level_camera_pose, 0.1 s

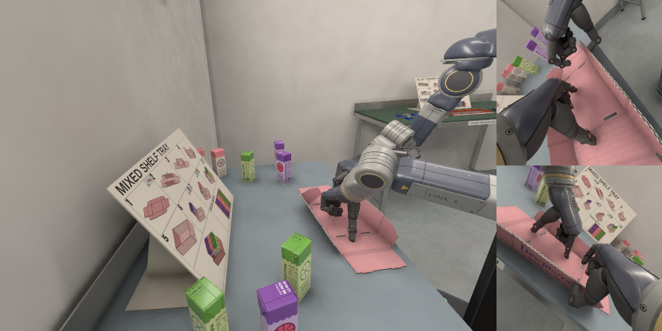R 278 372 640, -28 96 -7, -93 -29 -23, 30, tips 16 16 107, 16 78 108, 6 44 75, -10 40 66, -21 39 60. L 224 401 538, -8 100 -1, 11 -1 -99, 72, tips 16 13 123, 15 -105 124, 6 -43 74, -10 -40 67, -21 -39 60. Base. Camera 1293, -3 37 93, 100 7 0
R569593410472596493407471477030t500500500i500500500m500500500r500500500l500500500 L556600385492600499511499401072t500500500i500500500m500500500r500500500l500500500 B500500500

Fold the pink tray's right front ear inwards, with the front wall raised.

R564593410472596493407471477029l500500499 L556603384493600496512497401072t503500500i499496498
